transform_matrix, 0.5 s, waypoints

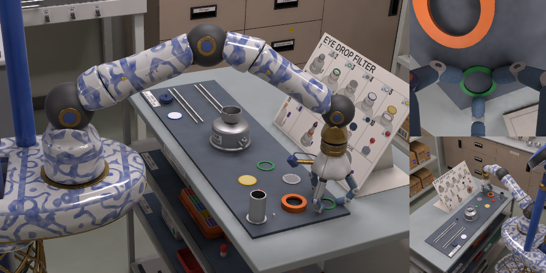R 649 -122 9, 1 0 -100, 70 71 1, 40, tips 0 -28 133, 24 14 133, -24 14 133. Base. Camera 103 -1398 949, 16 86 -49, 98 -17 2
matrix: -0.715 0.699 0.008 0.649 0.699 0.715 0.000 -0.122 -0.005 0.006 -1.000 0.009; gripper: 0.040; thumb: 0.000 -0.028 0.133; index: 0.024 0.014 0.133; middle: -0.024 0.014 0.133
base: 0.000 0.000 0.000

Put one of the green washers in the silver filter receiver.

matrix: -0.727 0.687 0.008 0.647 0.687 0.727 0.000 -0.119 -0.005 0.006 -1.000 0.037; gripper: 0.025; thumb: 0.000 -0.023 0.131; index: 0.019 0.011 0.130; middle: -0.019 0.010 0.130
